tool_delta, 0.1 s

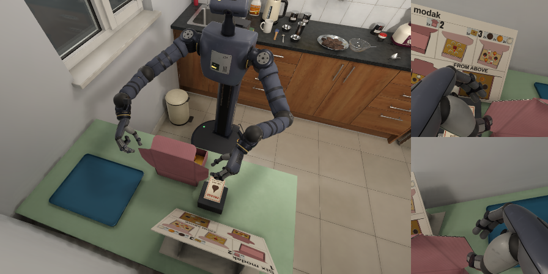R -307 755 492, 62 65 -44, -59 1 -81, 30, tips 15 25 124, 23 69 126, 6 70 125, -10 40 66, -22 39 59. L 49 750 377, -77 64 0, 0 0 100, 30, tips 15 -24 124, 24 -69 125, 6 -69 125, -10 -40 66, -21 -39 60. Base. Camera 970, 1 81 59, 100 -2 0

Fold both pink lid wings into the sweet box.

R503498524499501500492t500505499i500496500m500497499r500500500l500500500 L499501526500500500488t501493499i500503500m500504500r500500500l500500499 B500500500
